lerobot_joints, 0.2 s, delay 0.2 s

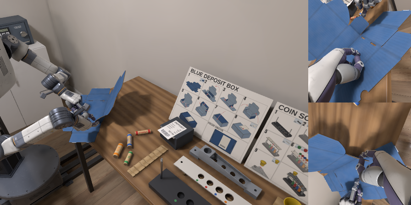R joints 40 24 -11 84 72 -96 89, 604 -143 879, -14 97 -19, 47 -10 -88, 0, tips 33 78 95, 29 111 120, 5 40 64, -10 38 59, -22 37 54. L joints 39 18 -61 117 8 -89 54, 493 -17 780, 15 -4 -99, -96 23 -16, 0, tips 33 -78 94, 29 -110 121, 5 -40 64, -10 -38 59, -22 -38 55. Torso joints 582. Base. Camera 962 -979 1553, -3 81 -58, 100 4 0
{"right_j1.pos": 40.1, "right_j2.pos": 23.7, "right_j3.pos": -10.8, "right_j4.pos": 84.1, "right_j5.pos": 72.4, "right_j6.pos": -96.0, "right_j7.pos": 89.2, "right_grip.pos": 0, "right_thumb_x.pos": 32.8, "right_thumb_y.pos": 78.1, "right_thumb_z.pos": 94.6, "right_index_x.pos": 29.0, "right_index_y.pos": 111.2, "right_index_z.pos": 120.4, "right_middle_x.pos": 5.4, "right_middle_y.pos": 40.4, "right_middle_z.pos": 63.8, "right_ring_x.pos": -10.2, "right_ring_y.pos": 37.6, "right_ring_z.pos": 58.9, "right_little_x.pos": -22.0, "right_little_y.pos": 37.4, "right_little_z.pos": 54.5, "left_j1.pos": 39.1, "left_j2.pos": 18.2, "left_j3.pos": -61.3, "left_j4.pos": 117.3, "left_j5.pos": 7.7, "left_j6.pos": -89.4, "left_j7.pos": 54.3, "left_grip.pos": 0, "left_thumb_x.pos": 32.5, "left_thumb_y.pos": -78.2, "left_thumb_z.pos": 94.3, "left_index_x.pos": 28.8, "left_index_y.pos": -109.8, "left_index_z.pos": 121.3, "left_middle_x.pos": 5.4, "left_middle_y.pos": -40.2, "left_middle_z.pos": 63.8, "left_ring_x.pos": -9.9, "left_ring_y.pos": -37.8, "left_ring_z.pos": 59.1, "left_little_x.pos": -22.0, "left_little_y.pos": -37.9, "left_little_z.pos": 54.6, "t1.pos": 582.3, "forward.pos": 0.0, "left.pos": 0.0, "turn_left.pos": 0.0}

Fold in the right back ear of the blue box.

{"right_j1.pos": 36.7, "right_j2.pos": 20.5, "right_j3.pos": -13.4, "right_j4.pos": 92.0, "right_j5.pos": 69.7, "right_j6.pos": -94.3, "right_j7.pos": 95.7, "right_grip.pos": 0, "right_thumb_x.pos": 32.8, "right_thumb_y.pos": 77.7, "right_thumb_z.pos": 94.0, "right_index_x.pos": 28.7, "right_index_y.pos": 108.8, "right_index_z.pos": 121.6, "right_middle_x.pos": 5.4, "right_middle_y.pos": 40.1, "right_middle_z.pos": 63.5, "right_ring_x.pos": -9.5, "right_ring_y.pos": 37.6, "right_ring_z.pos": 59.4, "right_little_x.pos": -21.7, "right_little_y.pos": 37.5, "right_little_z.pos": 54.3, "left_j1.pos": 39.3, "left_j2.pos": 18.0, "left_j3.pos": -61.2, "left_j4.pos": 116.5, "left_j5.pos": 8.7, "left_j6.pos": -89.7, "left_j7.pos": 53.9, "left_grip.pos": 0, "left_thumb_x.pos": 32.2, "left_thumb_y.pos": -77.8, "left_thumb_z.pos": 94.5, "left_index_x.pos": 28.8, "left_index_y.pos": -108.8, "left_index_z.pos": 122.3, "left_middle_x.pos": 5.3, "left_middle_y.pos": -40.2, "left_middle_z.pos": 63.7, "left_ring_x.pos": -10.0, "left_ring_y.pos": -38.0, "left_ring_z.pos": 59.2, "left_little_x.pos": -21.8, "left_little_y.pos": -37.9, "left_little_z.pos": 54.6, "t1.pos": 582.0, "forward.pos": 0.1, "left.pos": 0.2, "turn_left.pos": 0.0}
